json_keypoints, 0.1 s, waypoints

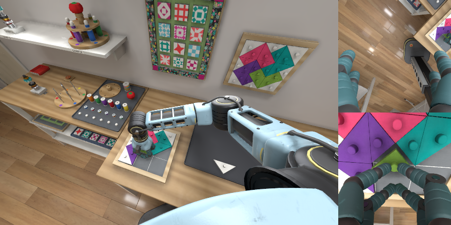R 396 -6 54, -9 6 -99, -56 -83 0, 7, tips 19 -12 131, 19 11 131, -19 7 131, -19 -5 131. L 472 392 552, 0 0 -100, 0 -100 0, 112, tips 19 66 131, 19 -66 131, -19 -66 131, -19 66 131. Base. Head -21 52. Camera 124 -25 685, 57 -22 -79, -36 -93 0
{"right": {"points": [407.2, -13.3, 173.3, 404.0, 4.8, 54.0, 388.7, -17.6, 54.1], "thumb": [18.8, -12.0, 130.7], "index": [18.6, 11.3, 131.1], "middle": [-18.6, 6.7, 130.6], "ring": [-18.6, -4.8, 130.6]}, "left": {"points": [472.3, 392.2, 672.4, 471.9, 326.3, 552.4, 472.0, 458.0, 552.3], "thumb": [18.6, 66.1, 131.1], "index": [18.6, -66.1, 131.0], "middle": [-18.6, -66.1, 131.0], "ring": [-18.6, 66.1, 131.0]}, "base": [0.0, 0.0, 0.000], "head": [-0.368, 0.908]}

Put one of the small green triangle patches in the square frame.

{"right": {"points": [407.1, -14.4, 173.8, 402.0, -0.1, 54.4, 390.7, -16.6, 54.6], "thumb": [18.8, -3.4, 127.3], "index": [18.6, -2.1, 125.4], "middle": [-18.6, -4.5, 125.5], "ring": [-18.6, 6.8, 124.8]}, "left": {"points": [472.2, 392.0, 672.4, 472.0, 326.2, 552.4, 472.1, 457.9, 552.4]}, "base": [-0.2, -0.1, 0.000], "head": [-0.360, 0.904]}
